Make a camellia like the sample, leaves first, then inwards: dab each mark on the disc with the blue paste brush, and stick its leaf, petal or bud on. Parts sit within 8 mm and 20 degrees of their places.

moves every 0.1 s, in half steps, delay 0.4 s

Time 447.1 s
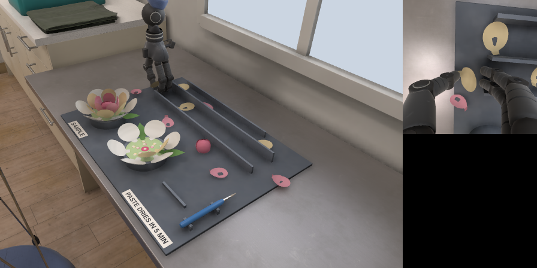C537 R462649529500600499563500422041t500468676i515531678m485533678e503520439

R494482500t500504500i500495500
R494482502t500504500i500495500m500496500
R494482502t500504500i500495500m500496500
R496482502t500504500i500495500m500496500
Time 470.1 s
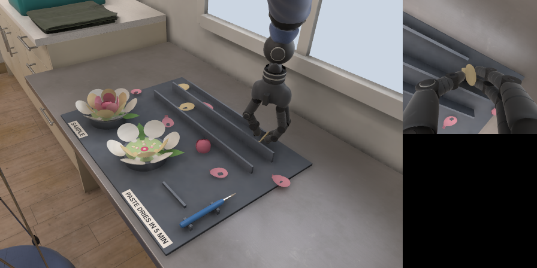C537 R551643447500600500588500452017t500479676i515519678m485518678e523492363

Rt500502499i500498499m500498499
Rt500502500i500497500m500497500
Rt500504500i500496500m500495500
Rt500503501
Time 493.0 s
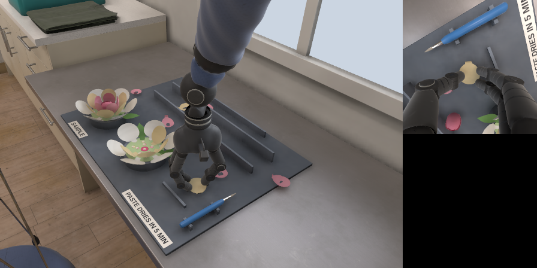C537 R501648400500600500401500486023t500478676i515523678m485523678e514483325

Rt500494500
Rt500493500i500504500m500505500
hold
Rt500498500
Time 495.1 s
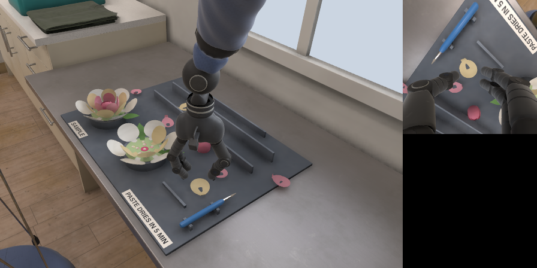C537 R502640401500600500404500529045t500465676i515533678m485534678e512480320

R499500503500566500500m500501500
R499500503500560500500i500501500m500501500
R498498501502550499500
R498498501502538499500
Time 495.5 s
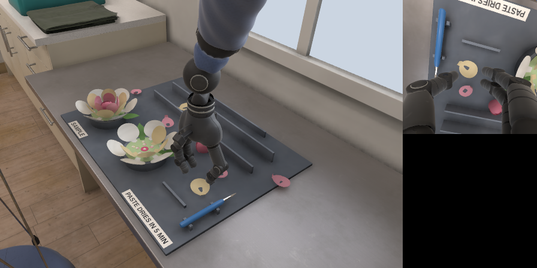C537 R502640401500600500425500566049t500464676i515535678m485535678e512481321

R498498501500528500500e504496505
R498500501500516500500
R498498501500506500500
R497498497500502500500
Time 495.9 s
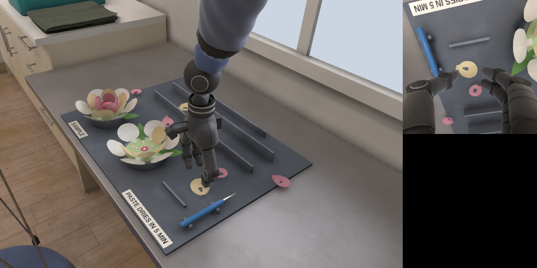C537 R502640401500600500463500593050t500463676i515536678m485536678e512481321

hold
hold
hold
R498506501
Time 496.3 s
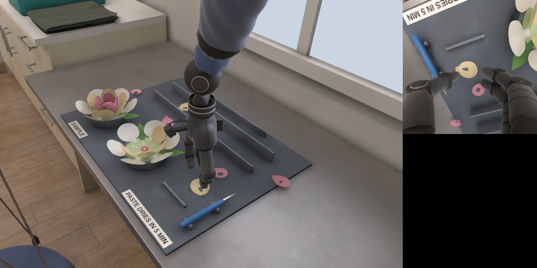C537 R503641401500600500473500596050t500463676i515536678m485536678e513481322

R500514500
R499522498
R497526497
R497522497
R498514496
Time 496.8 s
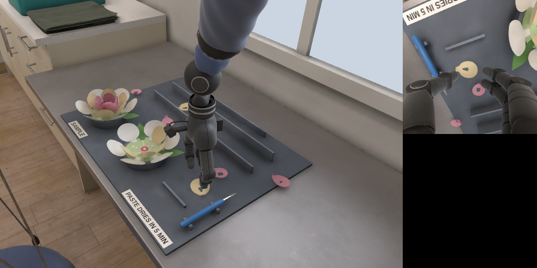C537 R503641401500600500474500596050t500463676i515536678m485536678e513481322

R500508494
R500504494
R499500492t500502500i500498500m500498500
R501498491i500497500m500497500
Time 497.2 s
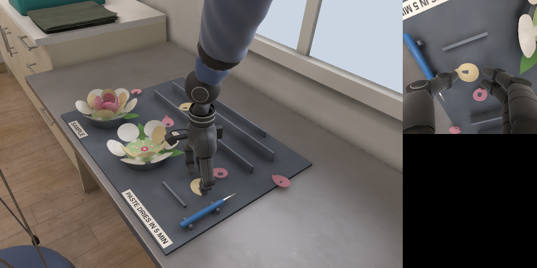C537 R503647401500600500474500596050t500463676i515536678m485536678e514483325

R501498491t500504500i500496500m500495500
R501498491t500504500i500496500m500495500
R500496489t500504500i500496500m500495500
R500494489t500504500i500496500m500495500
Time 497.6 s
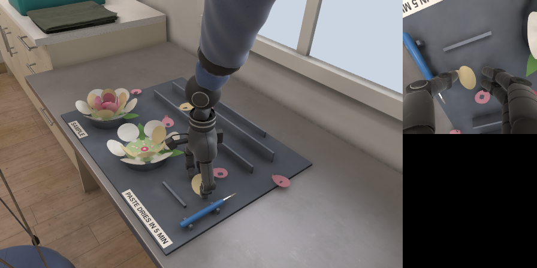C537 R503649400500600500473500596050t500463676i515536678m485536678e514483325

R500490494t500504500i500496500m500495500
R497484497t500504500i500496500m500496500
R497482499t500504500i500496500m500496500
R499482498t500507500i500492500m500496500
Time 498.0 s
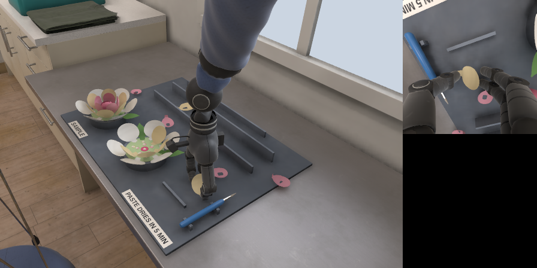C537 R504649398500600500473500596040t500468676i515531678m485530678e513483323

R498480496t500504500i500496500m500496500
R498480496t500507500i500493500m500496500
R498482496t500504500m500496500
R497482497m500496500
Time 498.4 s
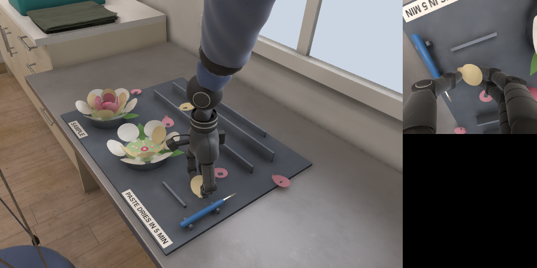C537 R504647397500600500474500596031t500473676i515527678m485525678e512482321

R497484499t500504500i500496500m500496500
R497488499i500496500m500496500
Rt500504500i500496500m500496500
Rt500501500i500499500m500499500
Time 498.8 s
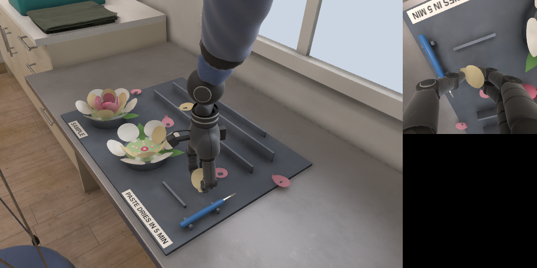C537 R504643396500600500473500596017t500480676i515520678m485520678e511480318

Rt500502499i500498499m500498499
Rt500502500i500497500m500497500
Rt500503501i500496501m500496501
hold
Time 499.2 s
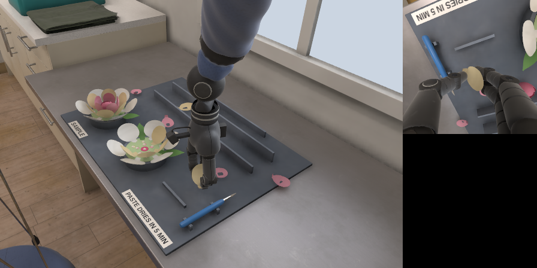C537 R504641396500600500474500596010t500483676i515516678m485516678e511479317

Rt500504500i500495500m500495500
R498496501t500505500i500495500m500495500
Rt500503499i500497499m500497499
Rt500502499i500498499m500498499
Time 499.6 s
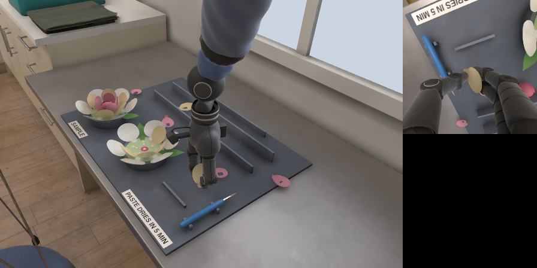C537 R504641396500600500474500596005t500486676i515513678m485514678e511479317

Rt500504498i500496498m500496498
R497494499t500504499
R497492499m500497499
R497488499i500497499
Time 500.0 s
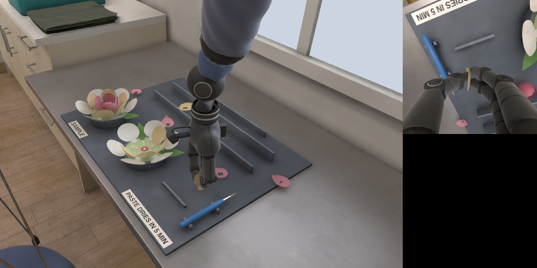C537 R504641396500600500473500596000t500489677i515509678m485509678e511479317

R496484500
R496478500
R498472501
R500466500
R498464501
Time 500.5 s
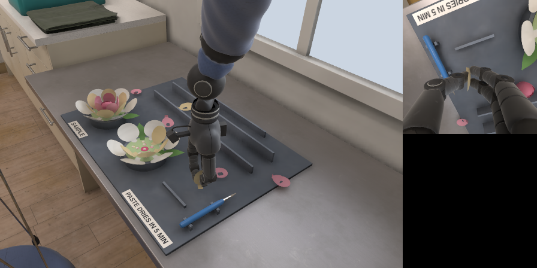C537 R504640396500600500473500596000t500490677i515508678m485509678e510479316

R497474499
hold
hold
hold
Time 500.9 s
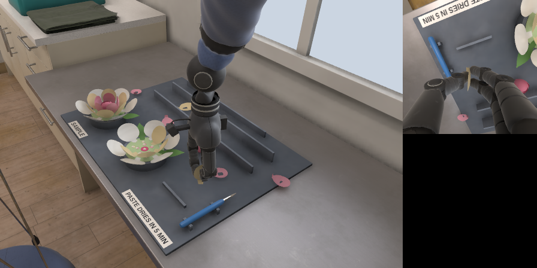C537 R504636396500600500473500596000t500490677i515508678m485509678e509477313

R494510502493498492500
R493524503484496483500
R491532504479494474500
R491534504478494472500e540538594
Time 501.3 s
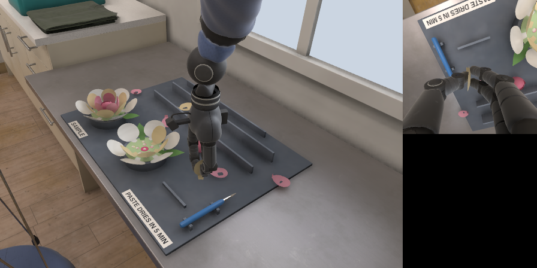C537 R504632396500600500474500596000t500490677i515508678m485509678e508476312

R488534503480496472500e538542608
R491530504480496473500
R492524501486496482500
R496516500
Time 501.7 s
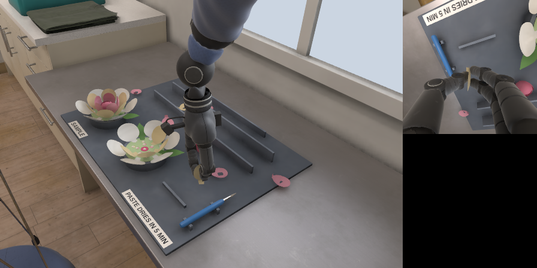C537 R504637396511599491472511595000t500490677i515508678m485509678e513481322

R497508497499500498500
R497504499t500503499i500497499m500498499
Rt500501500i500499500m500499500
Rt500499500i500501500m500501500
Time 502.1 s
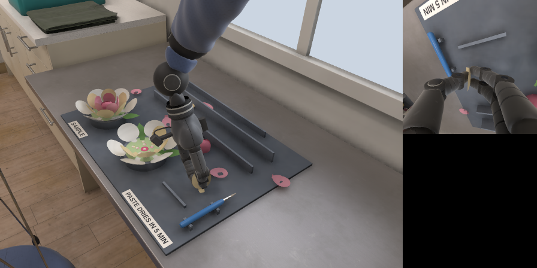C537 R503643396527594480472527592000t500490677i515508678m485509678e519489342

Rt500498500i500502500m500502500
Rt500496500i500504500m500504500
Rt500497500m500503500
hold
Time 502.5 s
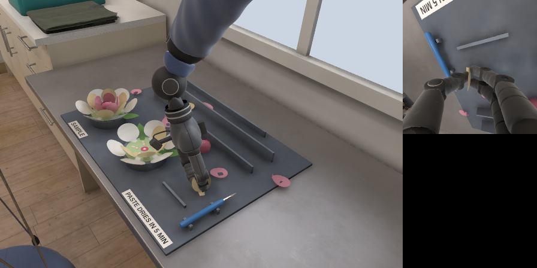C537 R503645396528594480472528592000t500490677i515509678m485509678e519490343

hold
Rt500498500i500502500m500502500
R501494502500502506500
R502490504502506514500t500498500i500502500m500503500
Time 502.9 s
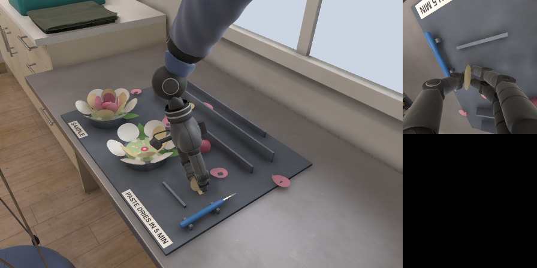C537 R503645396528594480472528592003t500486677i515512679m485512678e519490343

R502486506502508521500
R501486508503508523500
R501486508503506523500
R499486507501506519500i500501499
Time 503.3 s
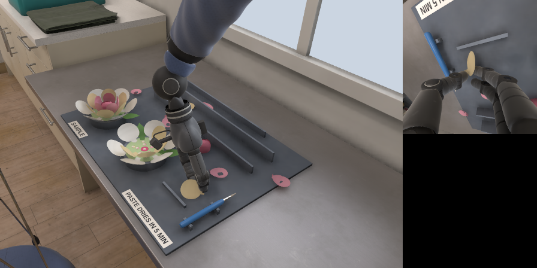C537 R503645396527594479472528592007t500484677i515514679m485514678e519490343

R498488505500504511500
hold
hold
hold
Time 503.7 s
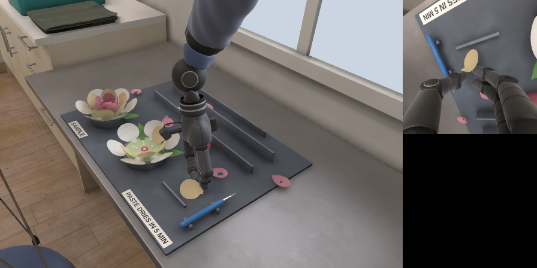C537 R504643398511597480473522594009t500483677i515515679m485516678e518486338

hold
R498496505t500497499i500503500m500503499
R499490513t500496499
R500482515t500492500i500507501m500507500
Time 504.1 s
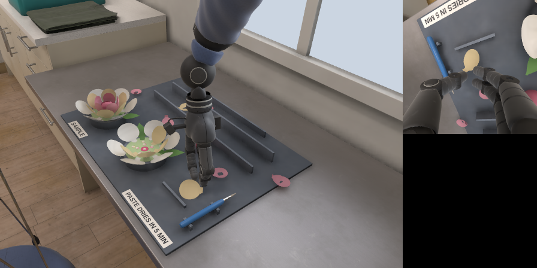C537 R504642399505598480474521594010t500483677i515516678m485516678e518486337

R499476513501496502500t500496500i500504500m500504500
R495480504503484507500t500494500i500506500m500506500
R491486495505470513500m500504500
R489492489507458517500t500495500i500505500m500505500
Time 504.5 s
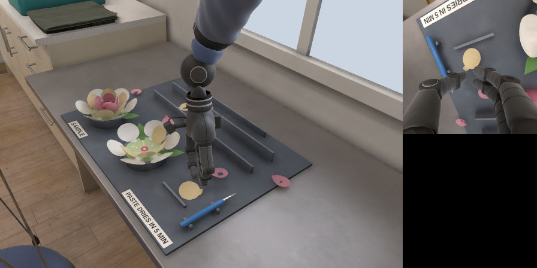C537 R504641400505598480474521594014t500481676i515518678m485518678e518486338

R488496487509452518500t500496500i500504500m500504500
R489498489512450519500t500496500i500504500m500504500
R487498490514450518500t500496500i500504500m500504500
R487496490515448515500
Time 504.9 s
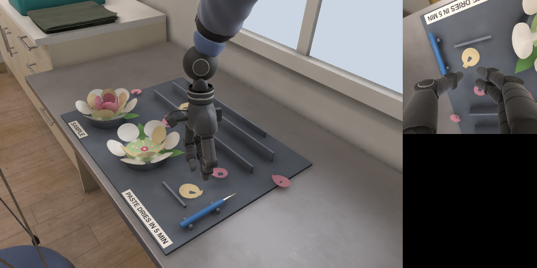C537 R503638401503598482462517591027t500475676i515524678m485524678e517484334

R487496488515448515500t500496500i500504500m500504500
R487498488517448515500
R487500490519448514500t500496500i500504500m500504500
R489500489518454512500
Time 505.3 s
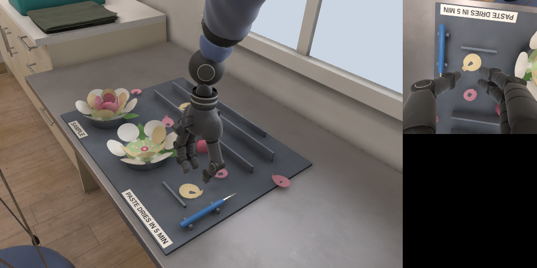C537 R501638399494599489431504572036t500470676i515529678m485528678e515482326

R490500491515460511500t500498500i500503500m500503500
R491500493512468508500
R491500495509478505500i500501500m500501500
R494500496505488502500
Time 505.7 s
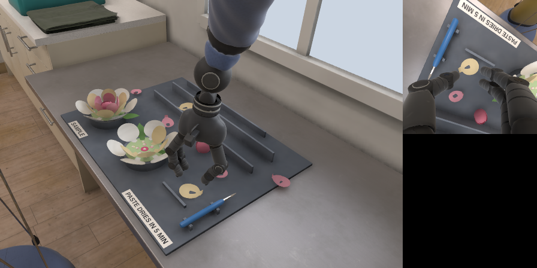C537 R499638398487599496411490545043t500466676i515532678m485532678e512480319

hold
R497498499
hold
hold
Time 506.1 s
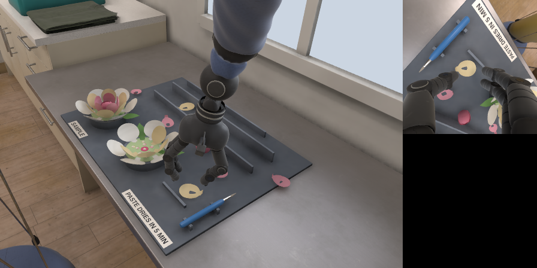C537 R497639396479598502404479516049t500464677i515535678m485535678e510479316

R494506500502496499500
R491516499501494497500
R493524499
R498526501
R500522500
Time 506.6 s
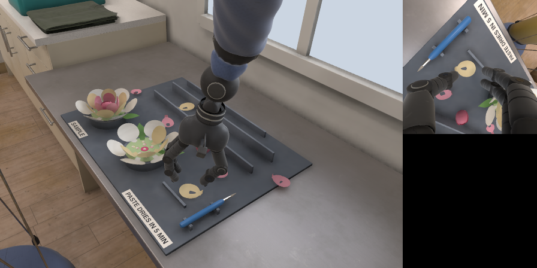C537 R497639396479598503403479514049t500464677i515535678m485535678e510479316

R502514499e509502516
R504508498
R504504500
R504502498t500503500i500497500m500498500
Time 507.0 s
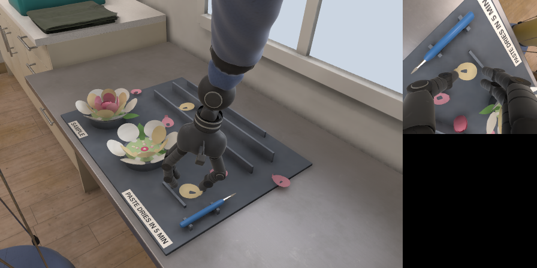C537 R496644396480598502403479512049t500464677i515535678m485535678e511481318

R504500498m500497500
R504500498501500497500t500505500i500495500m500495500
R504500498500500494500t500505500i500495500m500495500
R504502498499500487500t500505500i500495500m500495500
